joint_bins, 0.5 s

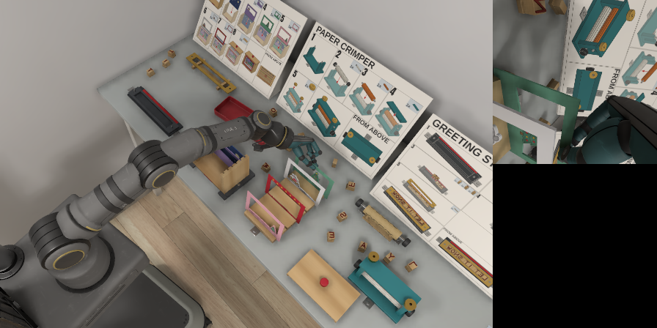R joints 18 63 6 52 -77 41 22, 654 -302 104, -19 -80 -57, 98 -17 -9, 0, tips 13 31 105, 14 42 105, 5 37 61. Torso joints 542. Base. Camera 55 -513 1079, 42 32 -85, 61 -79 1

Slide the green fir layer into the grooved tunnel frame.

130 117 134 127 137 134 111 0 128 128 128 128 129 127 128 128 128 128 128 128 128
